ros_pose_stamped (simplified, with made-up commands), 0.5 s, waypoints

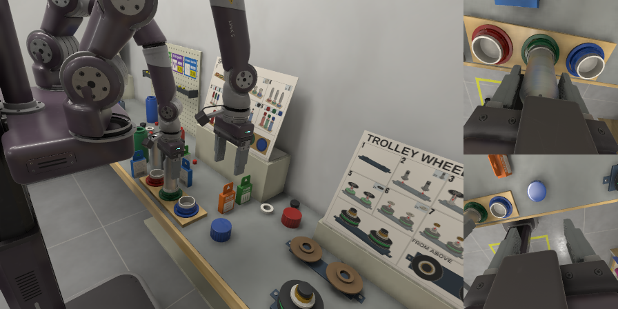R 318 -319 272, -1 1 -100, -1 -100 -1, 69. L 292 -58 120, -1 1 -100, -1 -100 -1, 61. Base. Camera -87 -737 598, 62 63 -46, 75 -66 10
right_pose: {position: {x: 0.3178, y: -0.3195, z: 0.2719}, orientation: {x: -1.000, y: 0.004, z: 0.004, w: 0.004}}
right_gripper: {position: 0.0694}
left_pose: {position: {x: 0.2915, y: -0.0584, z: 0.1198}, orientation: {x: -1.000, y: 0.006, z: 0.003, w: 0.004}}
left_gripper: {position: 0.0605}
base: {forward: 0.0000, left: 0.0000, turn_left: 0.000}

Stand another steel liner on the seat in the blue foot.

right_pose: {position: {x: 0.3179, y: -0.3196, z: 0.2718}, orientation: {x: -1.000, y: 0.004, z: 0.004, w: 0.004}}
left_pose: {position: {x: 0.2922, y: -0.0459, z: 0.2049}, orientation: {x: -1.000, y: 0.006, z: 0.002, w: 0.003}}
base: {forward: 0.0001, left: 0.0001, turn_left: 0.000}
